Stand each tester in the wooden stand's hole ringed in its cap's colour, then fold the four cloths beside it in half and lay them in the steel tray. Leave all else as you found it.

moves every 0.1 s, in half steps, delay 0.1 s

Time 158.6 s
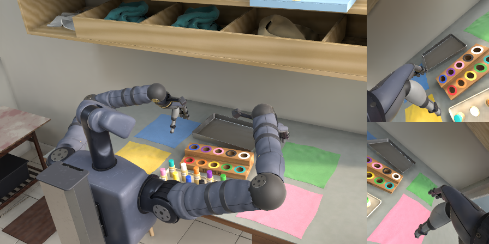C531 R555716553500600500552500586096t515488623i521606624m504606625r487607622l472604602e535678452 L473725621500600500448500414096t515512623i521394624m504394625r487393622l472396602e386698626

hold
L496500500
L490500502500502500500
L478500505500504500500
L465500511500506500500
L450500515500508500500
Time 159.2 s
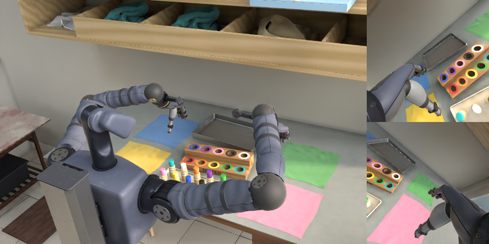C531 R555716553500600500552500586096t515488623i521606624m504606625r487607622l472604602e535678452 L470725622500600500447500415096t515512623i521394624m504394625r487393622l472396602e384698627

L435500517500512500500
L426500519500514500500
L420500522500514500500
L417500524500514500500
L415500524499514502500e400512484
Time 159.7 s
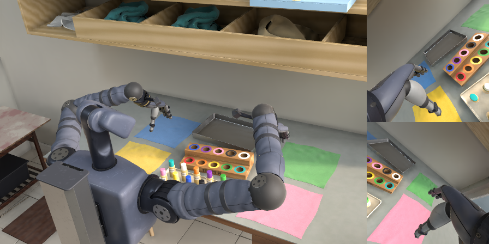C531 R555716553500600500552500586096t515488623i521606624m504606625r487607622l472604602e535678452 L451725627500600501437501422096t515512623i521394624m504394625r487393622l472396602e363703627

L415500524499514502500
L416500522500516500500
L419500521498516499500
L425500521498512499500
L437500518500510500500
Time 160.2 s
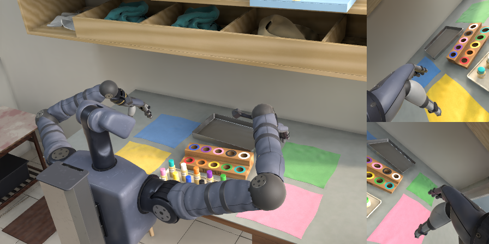C531 R555716553500600500552500586096t515488623i521606624m504606625r487607622l472604602e535678452 L427725633501600500427500432096t515512623i521394624m504394625r487393622l472396602e336707620

L448500514499510502500
L463500510
L478500505500504500500
L490500502
L497500503
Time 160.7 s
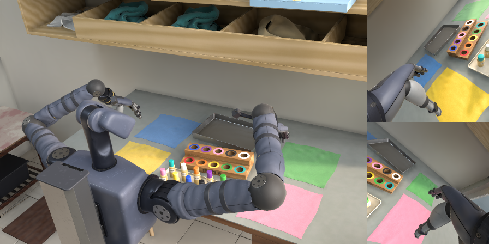C531 R555716553500600500552500586096t515488623i521606624m504606625r487607622l472604602e535678452 L416725636500600500422500437096t515512623i521394624m504394625r487393622l472396602e324709613

hold
hold
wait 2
Ri501500500r500489501l500498501
Ri502500500m501500500r500458494l502476507
Ri502500500m502500500r502437467l506446496
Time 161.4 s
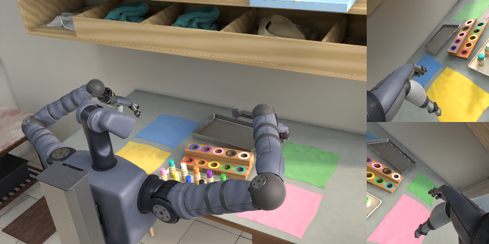C531 R555716553500600500552500586096t515488623i522605624m504606625r487600622l472602603e535678452 L416725636500600500422500437096t515512623i521394624m504394625r487393622l472396602e324709613

Rm502500500r503449447l507439468
Rr502476456l505461455
Rr501496479l501489465
Rl500501483
Rr500500498
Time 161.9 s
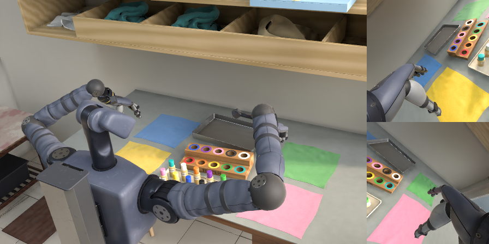C531 R555716553500600500552500586096t515488623i523606624m506606625r490539570l478539564e535678452 L416725636500600500422500437096t515512623i521394624m504394625r487393622l472396602e324709613

Rr500501496l501500497
R502502496
R502504490501500503500r500500498
R505506485r500500499e500516485
R505510483503500503500e499520482
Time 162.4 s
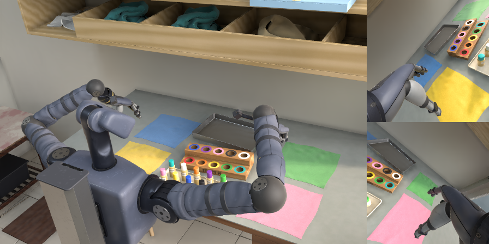C531 R556717551499600500552500586096t515488623i523606624m506606625r490540567l479539560e535680451 L416725636500600500422500437096t515512623i521394624m504394625r487393622l472396602e324709613

R504514480504500506500e502530481
R503518479504498506500e504540480
R499520482504496506500e506546481
R493524486503492508500e507550484
R489528491504490511500
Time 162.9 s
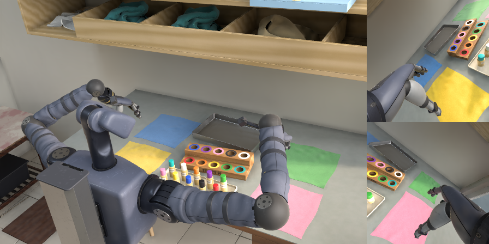C531 R556721546493600504550500587096t515488623i523606624m506606625r490540566l479539560e536689446 L416725636500600500422500437096t515512623i521394624m504394625r487393622l472396602e324709613

R482530501505488509500e512560497
R474530510505484509500e516562507
R466530518503480508500e518560513
R457526527504476506500e520558524
R450520533505472504500e522556534
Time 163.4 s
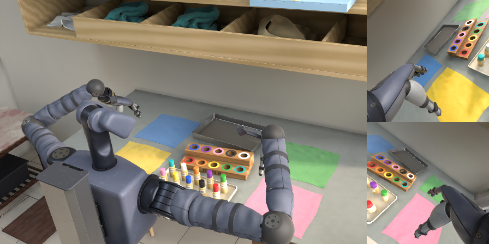C531 R548729549484599506536500593096t515488623i523606624m506606625r490540566l479539560e540706446 L416725636500600500422500437096t515512623i521394624m504394625r487393622l472396602e324709613

R445516539504470502500e526554544
R441510544503468499500
R438504545504466495500e523528556
R437502542502466495500e518500548
R438494536501468492500e518498554
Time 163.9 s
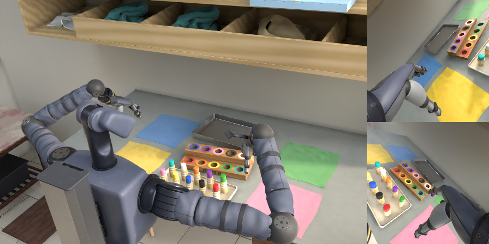C531 R533733560483599504506496600096t515488623i523606624m506606625r490540566l479539560e546719460 L416725636500600500422500437096t515512623i521394624m504394625r487393622l472396602e324709613

R440494532500470489500e516500557
R446494528499472488500e514492552
R454494525500474489500e510490546
R459494519500478489500e507492543
R466494513499482488500e506486536
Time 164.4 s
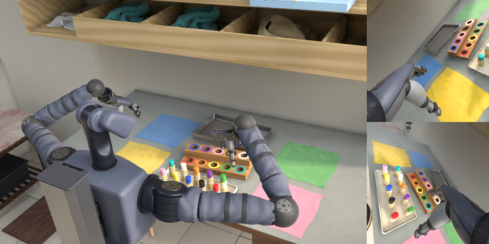C531 R518731568493600501478498598096t515488623i523606624m506606625r490540566l479539560e550718475 L416725636500600500422500437096t515512623i521394624m504394625r487393622l472396602e324709613

R474494510500484491500e505488524
R481496509501488494500e503490519
R489498506500494496500
hold
hold
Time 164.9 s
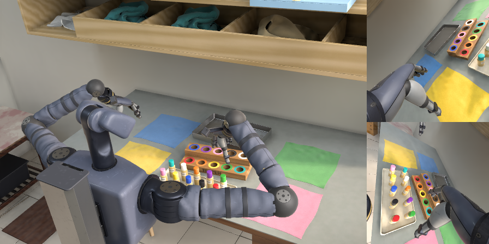C531 R512730570500600500467500595096t515488623i523606624m506606625r490540566l479539560e551715482 L416725636500600500422500437096t515512623i521394624m504394625r487393622l472396602e324709613

R501500498
hold
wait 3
Rt500501500i501498501m500499500
R500502500t500509501i500488501m500491500
R500504500t500512501i500486501m500488500
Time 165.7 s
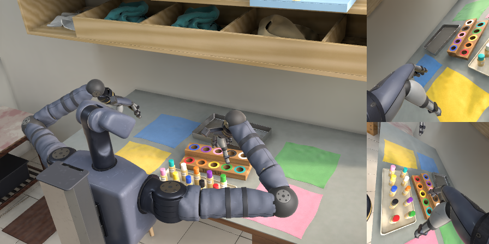C531 R512730570500600500468500595096t515488623i523605624m506606625r490540566l479539560e551715482 L416725636500600500422500437096t515512623i521394624m504394625r487393622l472396602e324709613

R500510500t500514501i500488500m500488500
R499516502t500510500i500490499m500488500
R499522502t500508500i500489500m500488500
R499526502t500508500i500488500m500488500
R501530503t500511500i500495500m500488500
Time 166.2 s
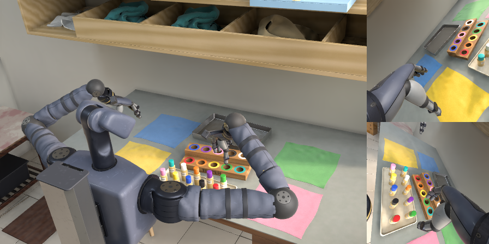C531 R512734570500600500468500595066t515505624i523585625m506587625r490540566l479539560e551716481 L416725636500600500422500437096t515512623i521394624m504394625r487393622l472396602e324709613

R502532501t500511500i500495500m500495500
R500532500t500504500i500496500m500495500
R499532502t500503500
R501532503t500502500i500499500
R502534501t501510499i500496500m500495499r500501498l500500498
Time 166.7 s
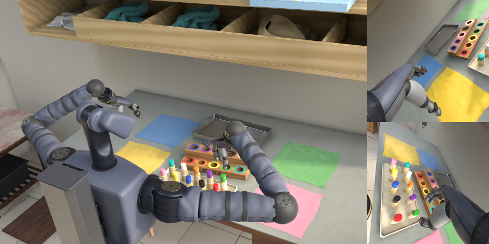C531 R513742571500600500468500595045t515516624i523575625m506576625r490540566l479539560e550719479 L416725636500600500422500437096t515512623i521394624m504394625r487393622l472396602e324709613

R500534500t500502500i500499500m500499500r500501500l500500499
R500532500t500499500i500501500m500501500
R500532500r500500501l500500501
R500532500
R500530500
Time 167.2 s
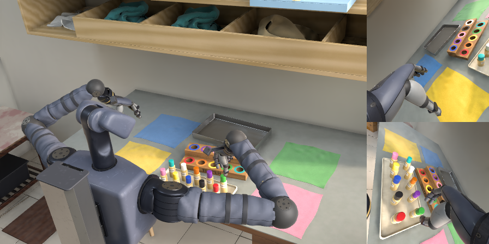C531 R513752571500600500468500595041t515519624i523575625m506575625r490541566l479539559e550721477 L416725636500600500422500437096t515512623i521394624m504394625r487393622l472396602e324709613

R500528500
R500522500
R500518500
R500512500
R500506500
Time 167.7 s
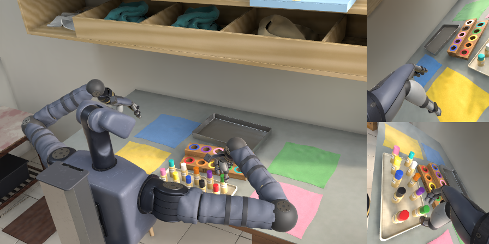C531 R513759571500600500468500595042t515518624i523576625m506575625r490541566l479539560e549723475 L416725636500600500422500437096t515512623i521394624m504394625r487393622l472396602e324709613

hold
hold
Rt500505500i500496500m500496500
Rt500513500i500488500m500488500
Ri500488500m500488500
Rt500511500i500488500m500489500
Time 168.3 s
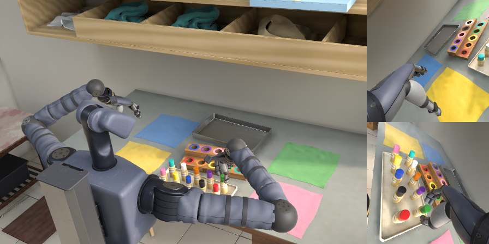C531 R513759571500600500468500595033t515523624i523571626m506571625r490541566l479539560e549723475 L416725636500600500422500437096t515512623i521394624m504394625r487393622l472396602e324709613

Rt500503499i500498499m500498499
Rt500507498i500497499m500497499r500500498l500500498
R500502500t501513496i499496498m500495497r500500497l501500497
Ri499495498
Rt501512496i499493498m500493497r500500497l501501497
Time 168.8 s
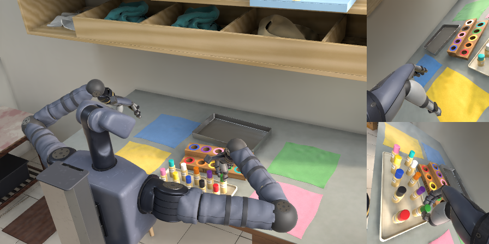C531 R513760571500600500468500595016t515532624i524562625m506563625r490541564l479539558e549723475 L416725636500600500422500437096t515512623i521394624m504394625r487393622l472396602e324709613

Rr500500497
Rl500500498
Rr500500497l500500498
Rl500500498
hold
Rr500501497l500501498
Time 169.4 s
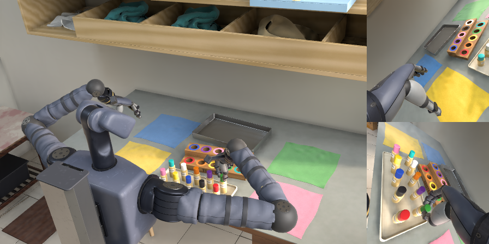C531 R513760571500600500468500595015t515532624i524562625m506563625r490540559l479540553e549724475 L416725636500600500422500437096t515512623i521394624m504394625r487393622l472396602e324709613

R500498500
R500494500
R500490500
R498480499r499501499l500501499
R498470499
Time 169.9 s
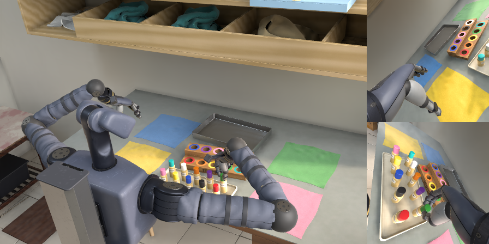C531 R513758571500600500468500595015t515533624i524562625m506563625r490541557l478541551e549723475 L416725636500600500422500437096t515512623i521394624m504394625r487393622l472396602e324709613

R500460500
R502452505e504482511
R505452522
R507456538
R510472552
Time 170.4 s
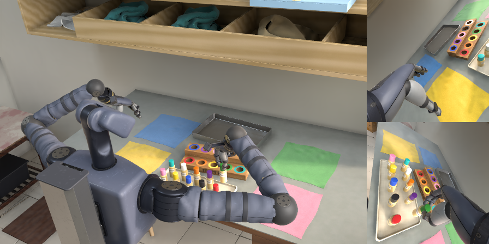C531 R513746574500600500468500595015t515533624i524562625m506563625r490542556l478542551e550720479 L416725636500600500422500437096t515512623i521394624m504394625r487393622l472396602e324709613

R513488565
R514498567
R512500567
R513502565
R514504563
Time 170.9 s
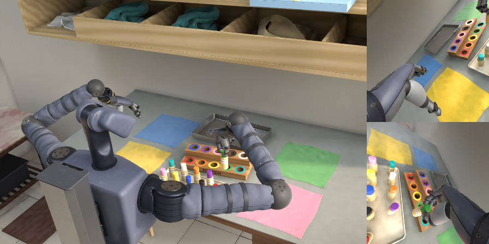C531 R517744592500600499468500595015t515533624i524562625m506563625r490542556l478542551e550721497 L416725636500600500422500437096t515512623i521394624m504394625r487393622l472396602e324709613

R510516552
R507528538
R505532522
R502528510e499506502
R499520502
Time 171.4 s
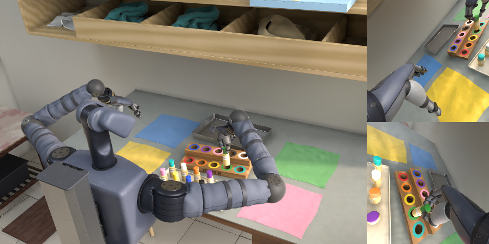C531 R519750603500600500468500595015t515533624i524562625m506563625r490542556l478542551e548724508 L416725636500600500422500437096t515512623i521394624m504394625r487393622l472396602e324709613

R500512500
hold
hold
hold
R501502498
R501506498
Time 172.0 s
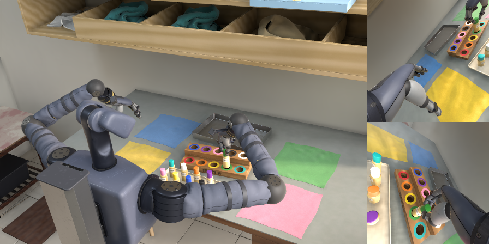C531 R519753603500600500468500595015t515533624i524562625m506563625r490542556l478542551e548725507 L416725636500600500422500437096t515512623i521394624m504394625r487393622l472396602e324709613

R500508500
R500508500
R498508499
R498508499
R500508500
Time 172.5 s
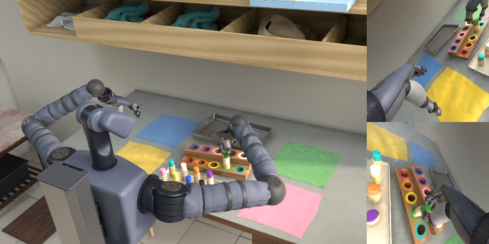C531 R519755603500600500468500595015t515533624i524562625m506563625r490542556l478542551e548726507 L416725636500600500422500437096t515512623i521394624m504394625r487393622l472396602e324709613

R500508500
R500508500
R500508500
R500508500
R500510500
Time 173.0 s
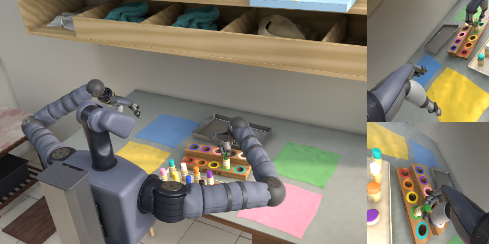C531 R519757603500600500468500595015t515533624i524562625m506563625r490542556l478542551e548727506 L416725636500600500422500437096t515512623i521394624m504394625r487393622l472396602e324709613

R500510500
R501508498
R501508498
R500500500
hold
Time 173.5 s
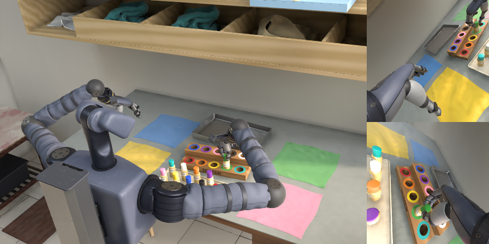C531 R519759603500600500468500595015t515532624i524561625m506562624r490542556l478542551e548728506 L416725636500600500422500437096t515512623i521394624m504394625r487393622l472396602e324709613

hold
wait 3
Rt501510497i499495499m500494498r500501500
Rt500505499i500498499m500497499
Rt500499500i500501500m500501500r500499500
Rt500498500i500502500m500502500r500499500
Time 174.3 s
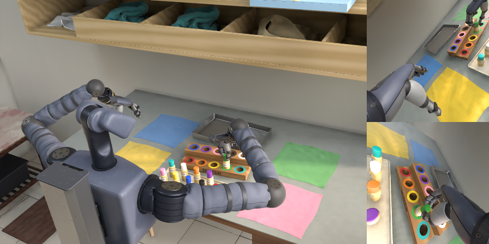C531 R519759603500600500468500595016t515532624i524562625m506562625r490543556l478542551e548728506 L416725636500600500422500437096t515512623i521394624m504394625r487393622l472396602e324709613

Rt500497500i500503500m500503500
Rt500497500i500504500m500504500
Rt500492500i500508500m500508500r500499502l500499501
Rt500492500i500508500r500499506l501498505
Rr500499505l500499504
Rm500502500l500500504
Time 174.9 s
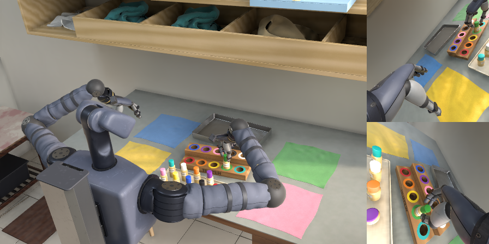C531 R519759603500600500468500595032t515523624i524570625m506571625r490541558l478541552e548728506 L416725636500600500422500437096t515512623i521394624m504394625r487393622l472396602e324709613

Rr500500502l500499504
Rm500501501r500500502l501499504
Rt500499501r500500502l501499503
Rr500500502
Rr500500502
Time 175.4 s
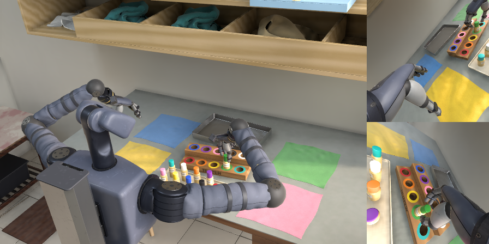C531 R519759603500600500468500595038t515520625i524573625m506573626r490540564l479539559e548728506 L416725636500600500422500437096t515512623i521394624m504394625r487393622l472396602e324709613

Rr500500502
R500496500
R500490500
R500478500
R498466499
R492456494
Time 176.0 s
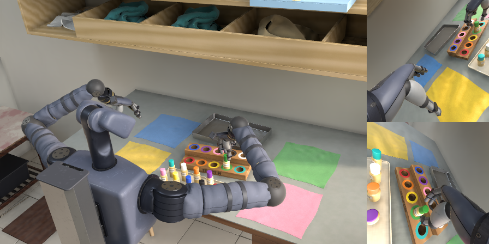C531 R519755603500600500468500595038t515520625i524573625m506573626r490540566l479539559e548727506 L416725636500600500422500437096t515512623i521394624m504394625r487393622l472396602e324709613

R479450488
R458464477
R436484467
R425498462
R421502461
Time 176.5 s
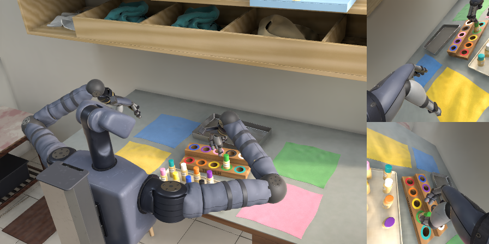C531 R508747597500600500468500595038t515520625i524573625m506573626r490540566l479539559e548723506 L416725636500600500422500437096t515512623i521394624m504394625r487393622l472396602e324709613

R420504458
R422506459e501496503
R438522468
R459540479
R478548490
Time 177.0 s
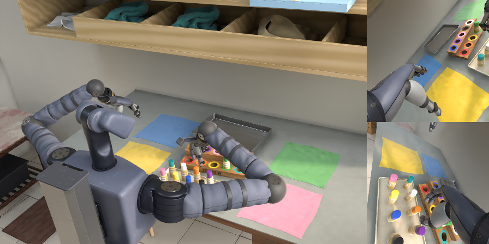C531 R488750587500600500468500595038t515520625i524573625m506573626r490540566l479539559e548724507 L416725636500600500422500437096t515512623i521394624m504394625r487393622l472396602e324709613

R493544497
R498532499
R501520498
R500510500
hold
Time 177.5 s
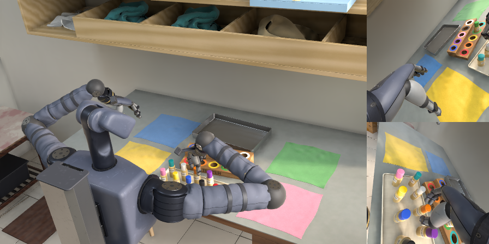C531 R487760586500600500468500595038t515520625i524573625m506573626r490540566l479539559e548729505 L416725636500600500422500437096t515512623i521394624m504394625r487393622l472396602e324709613

hold
Rt500503500m500498500
Rt500511500i500491501m500489500
Rt500513500i500489501m500487500
Rt500511499i500488500m500492499
Rt500505499m500495499
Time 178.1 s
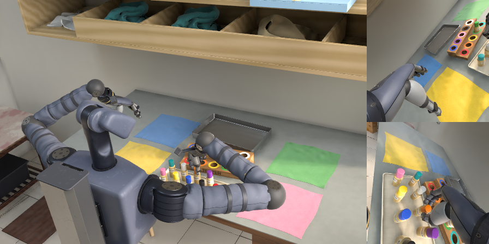C531 R487760586500600500468500595019t515530625i524564626m506563626r490540566l479539559e548729505 L416725636500600500422500437096t515512623i521394624m504394625r487393622l472396602e324709613

Ri499498499
Rt500509497i499498498m500494497r500500498l500500498
Rt501510497i499498499r500500497l501500497
Rt500510497i499497499m499494497
Rm499493498r500500497l501501497
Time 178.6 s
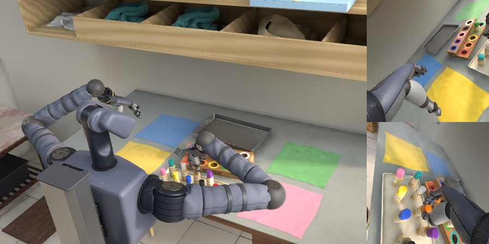C531 R487760586500600500468500595016t516532624i524561625m507563625r490540563l479539557e548729505 L416725636500600500422500437096t515512623i521394624m504394625r487393622l472396602e324709613

Ri500496499r500500497
Ri500496499l500500498
Rr500500497l500500498
hold
Rr500501497l500501498
hold
R500496500
